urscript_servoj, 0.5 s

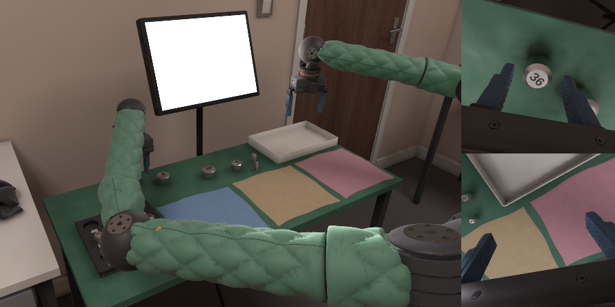R joints 98 18 -87 76 95 -97 59, 893 30 202, 0 0 -100, 0 -100 0, 110. L joints 70 55 -58 71 74 -99 26, 892 613 42, 0 0 -100, 26 -96 0, 57. Torso joints 475. Base. Camera -249 696 727, 83 -29 -48, -31 -95 4
servoj([1.7054, 0.3194, -1.5203, 1.3315, 1.6657, -1.6846, 1.0210]) # right
rq_move(0) # right
servoj([1.2173, 0.9660, -1.0208, 1.2390, 1.2889, -1.7331, 0.4599]) # left
rq_move(122) # left
set_torso([0.475])
set_base([0.000, 0.000, 0.0000])

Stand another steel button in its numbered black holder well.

servoj([1.1981, 0.9646, -1.0201, 1.2353, 1.2841, -1.7124, 0.4571]) # left
set_base([0.000, 0.000, 0.0002])
